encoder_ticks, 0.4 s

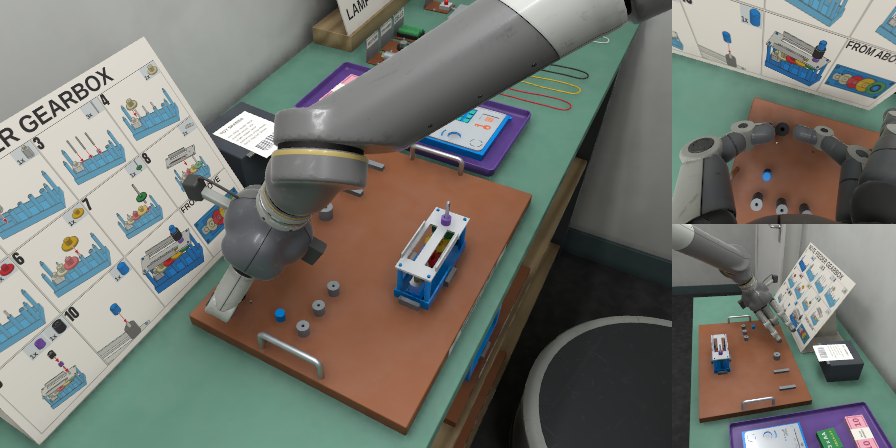R joints -72 48 -21 78 -17 39 120, 530 605 54, 48 16 -86, 42 -91 6, 21, tips 0 -23 158, 30 124 157, 0 21 161, -30 124 157. Torso joints 674. Camera 82 857 624, 51 -50 -70, -73 -68 -5
1228,2592,1807,2935,1852,2487,3418,21,0,-23,158,30,124,157,0,21,161,-30,124,157,674

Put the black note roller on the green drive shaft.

1227,2604,1807,2939,1857,2468,3428,21,0,-24,158,30,125,157,0,21,160,-30,124,157,674
